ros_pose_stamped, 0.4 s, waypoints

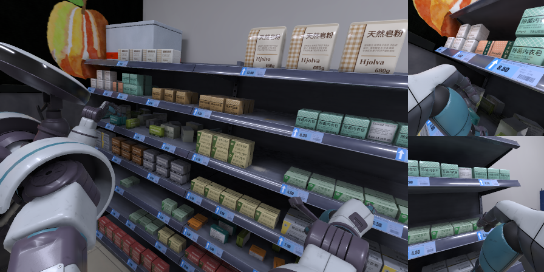R 530 -727 1165, 73 26 -63, 63 -60 49, 119, tips 21 -14 152, 30 130 154, 6 130 154. L 728 580 1233, 93 1 -38, -16 -90 -41, 51, tips 21 -22 153, 30 -94 155, 6 -94 154. Base. Camera -99 -693 1501, 80 54 -26, 58 -81 10
right_pose: {position: {x: 0.5298, y: -0.7271, z: 1.1648}, orientation: {x: 0.788, y: 0.440, z: 0.424, w: 0.073}}
right_gripper: {position: 0.1190}
right_thumb: {thumb_x: 0.0213, thumb_y: -0.0136, thumb_z: 0.1519}
right_index: {index_x: 0.0299, index_y: 0.1296, index_z: 0.1536}
right_middle: {middle_x: 0.0058, middle_y: 0.1303, middle_z: 0.1545}
left_pose: {position: {x: 0.7285, y: 0.5800, z: 1.2330}, orientation: {x: -0.809, y: 0.187, z: -0.541, w: 0.131}}
left_gripper: {position: 0.0511}
left_thumb: {thumb_x: 0.0213, thumb_y: -0.0221, thumb_z: 0.1533}
left_index: {index_x: 0.0302, index_y: -0.0935, index_z: 0.1547}
left_middle: {middle_x: 0.0057, middle_y: -0.0937, middle_z: 0.1543}
base: {forward: 0.0000, left: 0.0000, turn_left: 0.000}

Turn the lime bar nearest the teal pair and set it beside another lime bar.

right_pose: {position: {x: 0.5299, y: -0.7273, z: 1.1646}, orientation: {x: 0.788, y: 0.440, z: 0.425, w: 0.072}}
right_thumb: {thumb_x: 0.0212, thumb_y: -0.0135, thumb_z: 0.1519}
right_index: {index_x: 0.0300, index_y: 0.1295, index_z: 0.1536}
right_middle: {middle_x: 0.0057, middle_y: 0.1302, middle_z: 0.1545}
left_pose: {position: {x: 0.7772, y: 0.5348, z: 1.2291}, orientation: {x: -0.817, y: 0.072, z: -0.543, w: 0.181}}
left_gripper: {position: 0.0513}
left_thumb: {thumb_x: 0.0214, thumb_y: -0.0219, thumb_z: 0.1529}
left_index: {index_x: 0.0302, index_y: -0.0934, index_z: 0.1547}
left_middle: {middle_x: 0.0057, middle_y: -0.0945, middle_z: 0.1543}
